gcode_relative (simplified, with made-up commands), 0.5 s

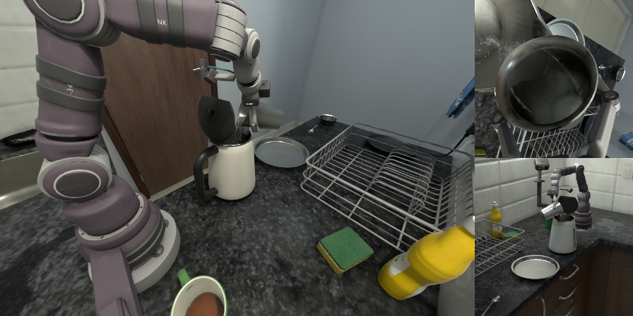R 352 -10 246, 55 30 -78, 58 53 61, 67. Camera 57 -274 401, 53 60 -60, 75 -66 0

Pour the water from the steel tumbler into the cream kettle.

G91 G1 X-1.1 Y10.1 Z16.5 A-6.0 B-7.4 C8.8 S57.8
